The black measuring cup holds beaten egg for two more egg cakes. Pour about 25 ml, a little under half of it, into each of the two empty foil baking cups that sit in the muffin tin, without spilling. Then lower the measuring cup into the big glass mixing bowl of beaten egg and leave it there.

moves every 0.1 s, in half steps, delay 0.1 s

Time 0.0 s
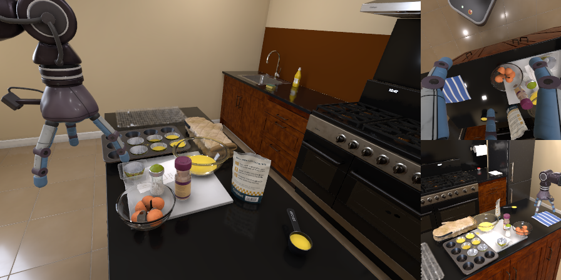C527 R439564343500600500536500593142t500418647i571541647m429541647e417502330

hold
R503500499500502500500t500506500i495497500m505497500
R509500500500506500500t500512500i490494500m510494500
R520500501499514502500t500511500i490494500m510494500
R530500502501524503500t500509499i491495499m509495499
R546500503500536504500t500506500i491495500m509495500
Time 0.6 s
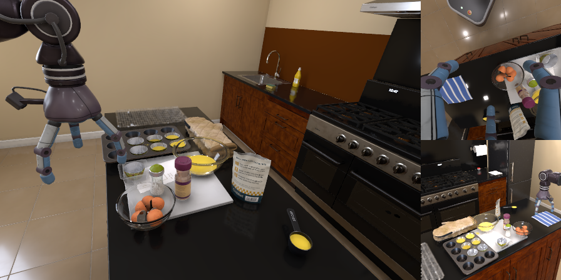C527 R441564344499600500543500590121t500431647i559534647m441534647e420502331

R559500503500546504500t500505500i490495500m510495500
R574500504500556504500t500506500i490494500m510494500
R583500504502564505500t500507500i490494500m510494500
R589500505502570505500t500508500i490494500m510494500
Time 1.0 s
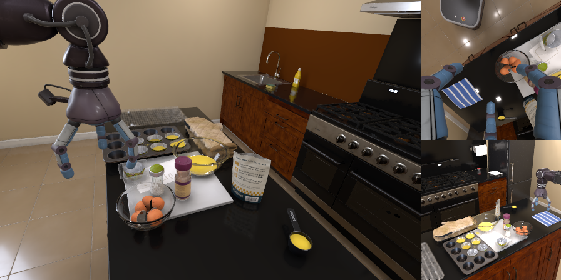C527 R452564344497600501567502574098t500439647i548528647m452528647e432502332

R589500505502572505500t500508500i496498500m504498500
R589498505504572506500t500508500i496498500m504498500
R589498505504570506500t500508500
R592498504504570504500t500499500i495497499m505497499
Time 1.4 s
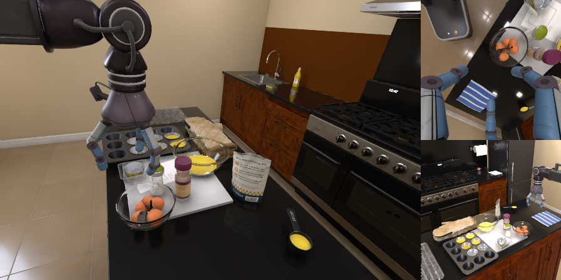C527 R467564345494600504591504540083t500449647i542524647m458524647e448502331

R591498506504570504500t500510499i482490497m518490497
R592498504504572504500t500504500i500499500m500499500
R589498505505572503500t500511499i493496499m507496499
R589498505505572503500t500499500i509505501m491505501
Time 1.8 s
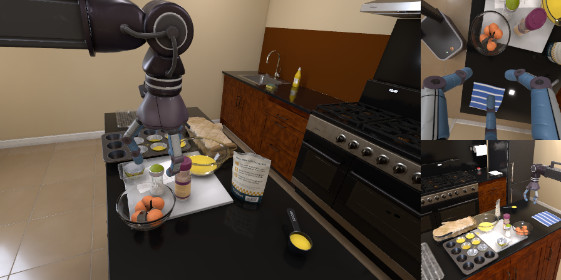C527 R483563346494599510600506500067t500455646i535520646m465520646e463502330

R589498505506572501500
R589498505506572501500
R589498505506572501500
R590498503506570501500
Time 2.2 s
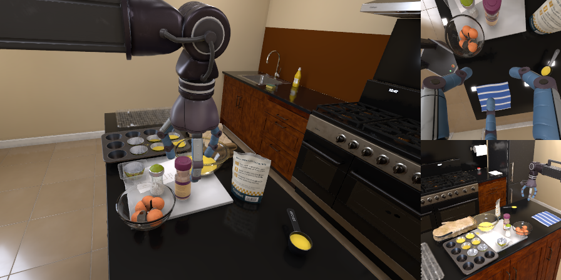C527 R498563347498599515591508460077t500454646i540523646m460523646e475502329

R590498503507570499500
R588496504508570497500
R587496506508572497500
R587496506508572497500
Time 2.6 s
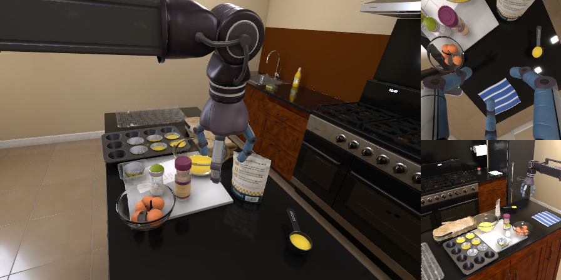C527 R513563347506598518568509427078t500453646i541523646m459523646e485502328

R589496505506572496500
R589498505504572496500
R589496507504572496500
R589496507504572496500
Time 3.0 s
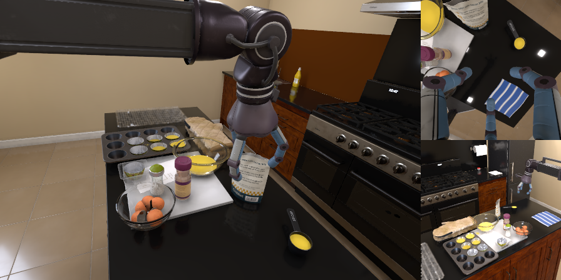C527 R528562348515597517533511406078t500453646i541523646m459523646e495502330

R589496507505572494500
R589496507504572493500
R589496507504570493500
R588496509504570493500
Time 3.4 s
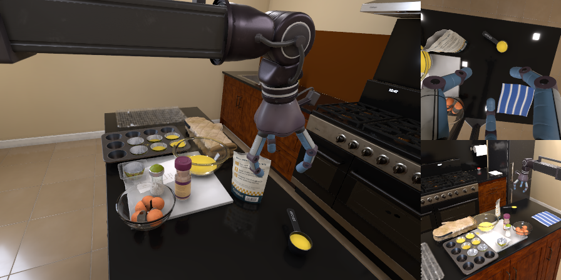C527 R543562349524596511493513401078t500453646i541523646m459523646e504502334

R590496508501572494500
R586496508501570494500
R581496508501566494500
R571496507501558494500
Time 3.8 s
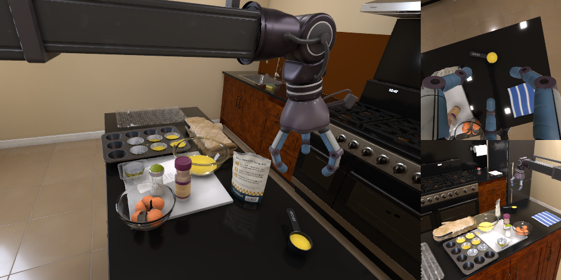C527 R558561350530596501455515412078t500453646i541523646m459523646e516502340

R560496506500548496500
R546496503500536496500
R530498502499524497500
R517498502499514497500
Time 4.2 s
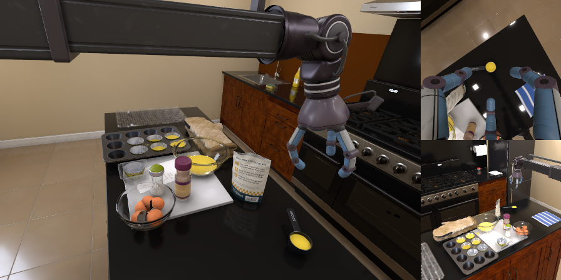C527 R567561350531595494436516425078t500453646i541523646m459523646e523502345

hold
hold
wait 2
R500502500
R500510500e500510500
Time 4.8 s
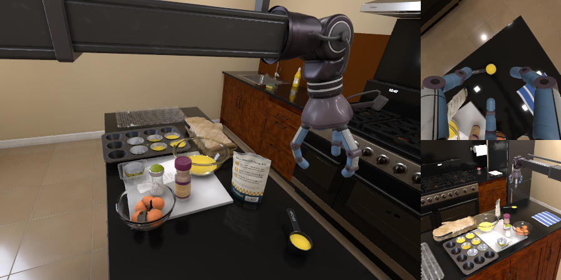C527 R567560350532595492434516427078t500453646i541523646m459523646e524502346

R500524500e500524500
R500538500e500538500
R500550500e503548499
R500562500e505554498
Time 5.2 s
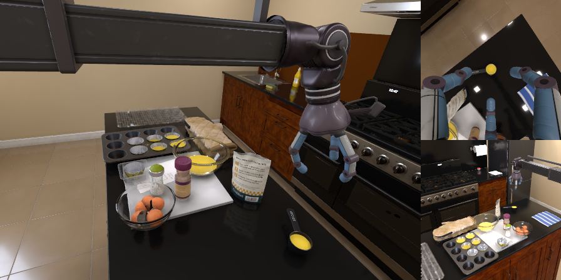C527 R567564350532595493434516427078t500453646i541523646m459523646e524505346

R500572500e510558498
R501570498e507558499
R501570498e505558498
R500568500e503558499
